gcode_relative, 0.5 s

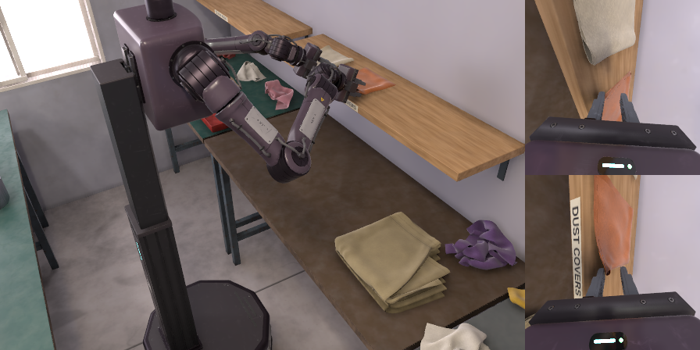R 648 -80 401, 83 20 -52, 50 12 86, 28. L 647 95 400, 83 -22 -52, 50 -12 86, 28. Base. Camera -275 -1292 1176, 33 73 -59, 89 -45 -7

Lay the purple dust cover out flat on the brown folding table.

T1 G91 G1 X-8.6 Y-17.0 Z5.6 A0.0 B0.2 C0.0 S35.0
T2 G91 G1 X-8.1 Y16.8 Z6.2 A0.0 B0.1 C0.5 S34.6
